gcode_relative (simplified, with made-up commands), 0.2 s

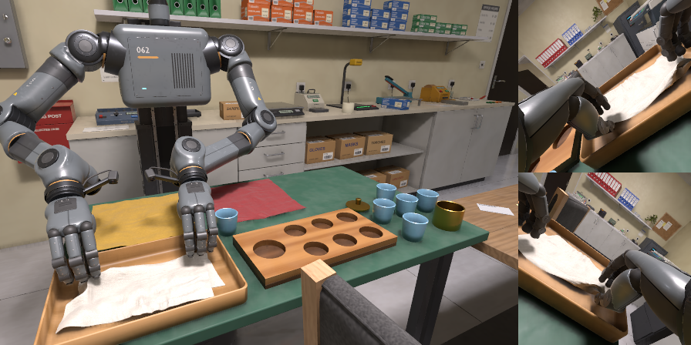R 637 -241 40, 34 8 -94, 94 4 34, 23, tips 17 27 123, 25 67 125, 6 66 125, -14 67 121. L 637 -59 35, 35 -6 -94, -94 5 -35, 22, tips 17 -28 124, 25 -66 124, 6 -66 124, -14 -66 121. Base. Camera 1167 -159 381, -86 39 -34, 42 91 1

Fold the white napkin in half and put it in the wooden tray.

T1 G91 G1 X-2.1 Y-0.1 Z14.7 A-0.2 B-0.2 C0.0 S26.3
T2 G91 G1 X-2.5 Y0.4 Z14.7 A0.0 B0.0 C-0.2 S26.5
T2 M100 (thumb) 0.0 1.2 0.0
T2 M100 (ring) -0.1 -1.3 0.0
